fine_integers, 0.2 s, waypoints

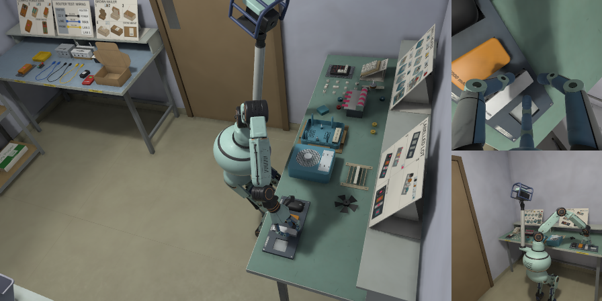R 389 -424 49, 44 6 -90, 55 -80 22, 44, tips 0 -31 146, 25 14 146, -26 16 147. Base. Camera 849 -1249 1569, -47 53 -71, 85 50 -18
38949,-42402,4930,28156,9521,6855,4410,0,-3081,14621,2501,1421,14600,-2635,1551,14682,0,0,0

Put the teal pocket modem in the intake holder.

38895,-42316,4977,28158,9526,6850,4773,0,-3370,14669,2893,1693,14702,-2941,1697,14686,-15,13,0
